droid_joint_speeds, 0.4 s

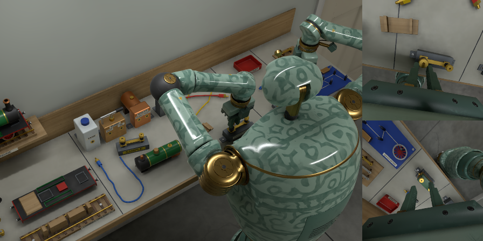R joints 122 79 -96 128 -120 126 -58, 357 -347 178, -1 0 -100, -89 45 1, 30. L joints 115 4 -104 114 121 -88 135, 347 -37 86, 8 1 -100, 2 -100 0, 19. Torso joints 298. Base. Camera -503 758 1380, 55 -37 -75, -53 -85 2

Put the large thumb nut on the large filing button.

[0.00, 0.00, 0.00, 0.00, 0.00, 0.00, 0.00, 0.73, 0.03, 0.02, 0.03, 0.00, 0.04, 0.00, -0.02, 1.00, 0.000, 0.000, 0.000, 0.000]
